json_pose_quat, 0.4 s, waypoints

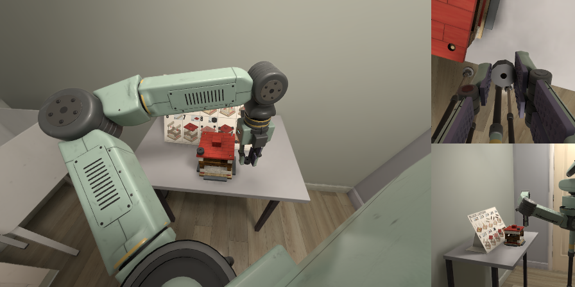R 441 -282 953, 0 0 -100, -32 -95 0, 24. Base. Head -30 45. Camera 226 -40 1330, 61 -35 -71, -50 -87 0
{"arm": {"position": [0.441, -0.282, 0.953], "rotation": [0.000, 0.986, -0.165, 0.001], "gripper": 0.024}, "base": [0.000, 0.000, 0.000], "head": [-0.522, 0.787]}

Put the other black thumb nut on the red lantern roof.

{"arm": {"position": [0.487, -0.292, 0.984], "rotation": [-0.004, 0.982, 0.190, 0.002], "gripper": 0.016}, "head": [-0.520, 0.786]}
